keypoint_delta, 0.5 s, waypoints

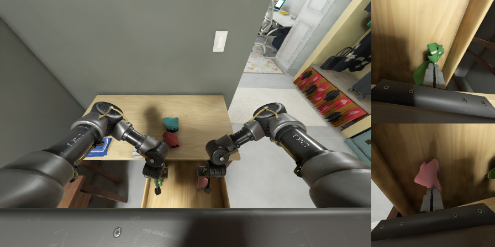R 104 737 203, -10 98 14, -99 -10 0, 3. L -154 736 199, -10 99 13, -100 -10 0, 3. Base. Head 0 52. Camera 1503, 0 79 61, 100 0 0

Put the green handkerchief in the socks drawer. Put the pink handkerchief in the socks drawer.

R546537500487499499479494499 L540536494479496500487501500 B500500500
